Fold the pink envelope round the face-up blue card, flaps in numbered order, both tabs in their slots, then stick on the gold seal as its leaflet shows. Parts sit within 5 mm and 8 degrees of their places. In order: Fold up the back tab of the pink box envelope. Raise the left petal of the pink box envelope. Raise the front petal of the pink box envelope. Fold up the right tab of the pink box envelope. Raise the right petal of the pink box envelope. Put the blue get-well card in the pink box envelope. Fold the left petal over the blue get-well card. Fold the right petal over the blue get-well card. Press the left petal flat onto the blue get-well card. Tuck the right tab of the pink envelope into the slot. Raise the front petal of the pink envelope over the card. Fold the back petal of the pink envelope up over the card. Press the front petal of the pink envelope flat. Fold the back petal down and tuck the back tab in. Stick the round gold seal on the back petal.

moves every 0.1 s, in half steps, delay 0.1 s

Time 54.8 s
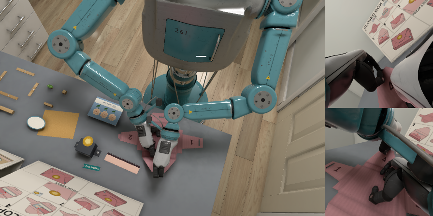C566 R510722312550586495492499400028t517517606i516577607m506544574e431659379 L511708283496584446523553582000t518461605i519448608m507456565e590667336

Ri498503502 L496536468522498496500t500498499i500503498m500500501
Lt499501500i499500500m500500502
L498500498i498499500
Rt497499500 L498498498t500502500i499498500
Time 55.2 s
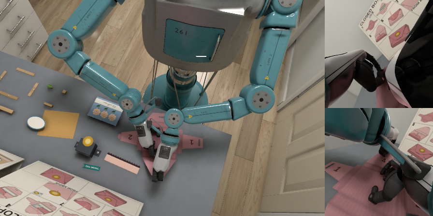C566 R510722312551586495492499400028t517517606i516577607m506544574e431659379 L510713279496588453524546585000t518462606i520448608m507456565e589667337

L500498498t500503500i499497500
L500494498t500502500
Rt497500500 L500482502t500507501i499491500m500500502
L503470506t499511501i499487499m500502504
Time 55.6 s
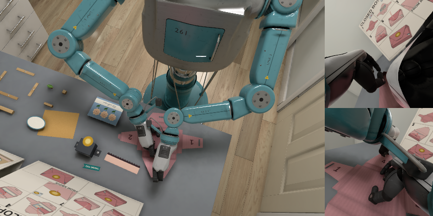C566 R510722312550586495492499400028t517517607i516577607m506544574e431659379 L510712280497588453524546585000t518464606i519445609m507456566e589667337

L524474508506498501500t498515501i498484499m500502504e530486487
L551486511512496500500t498514502i498485499m500500505
L575494523520494500500t499509501m500499504
Ri499502503 L588500539524492500500t499504500
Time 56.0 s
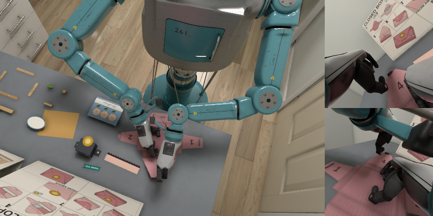C566 R510722312550586495492499400028t517517606i516577607m506544574e431659379 L515707282497590457522543587022t516480607i517427608m507458571e595665334

Ri498502503 L593504553526490499500t500501499m500499502e584500503
L590510561528490499500e579500508
Rt496500499 L584518564530490499500e574504515
L579528567528490499500e569508522
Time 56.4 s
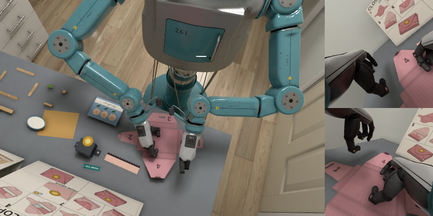C566 R510722312550586495491499400028t517517607i516576608m506544574e431659379 L534707293499596473517527595029t516483607i516423607m507456574e612665335

L571538567528490499500e559510526
L558546563526490499500e547512526
Ri498503502 L539550548522492500500
L520546533516494499500
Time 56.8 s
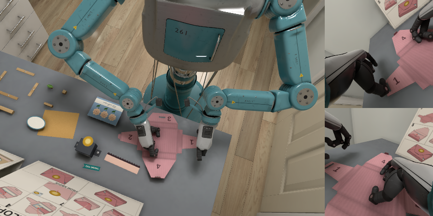C566 R510722312550586495491499400028t516517606i516576608m506544574e431659379 L549714308500600492510508599029t516483607i516423607m507456574e625667340

L507530515
L501512504504500499500
L500502500502500500500
hold
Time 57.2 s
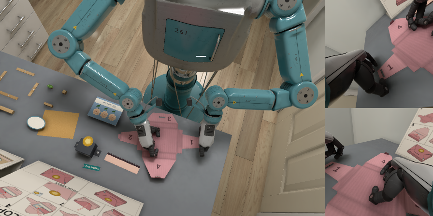C566 R510722312550586495491499400028t516517606i516576608m506544574e431659379 L552721313500600500508500600029t516483607i516423607m507456574e627669343

Ri499503501
Rt498500500
L500502498
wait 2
L500510500
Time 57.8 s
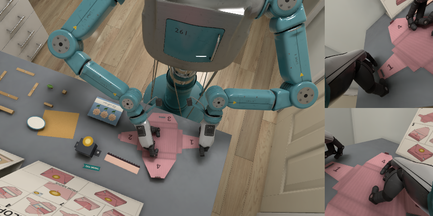C566 R510722312550586495492499400028t516518606i516577607m506544574e431659379 L552721313500600500507500600029t516483607i516423607m507456574e627669343

L500518502
L500518500
Ri499502502 L500512498
Rt498499500 L500508498
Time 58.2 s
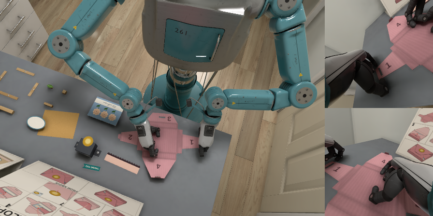C566 R510722312550586495492499400027t516518606i516577607m506544574e431659379 L552723313500600500507500600029t516483607i516423607m507456574e627670344

Lt500496499i500503500
Lt501491499i501508500
Lt502488500i502512501
Lt501500500i500500501
Lt501499499i500500499m500500498
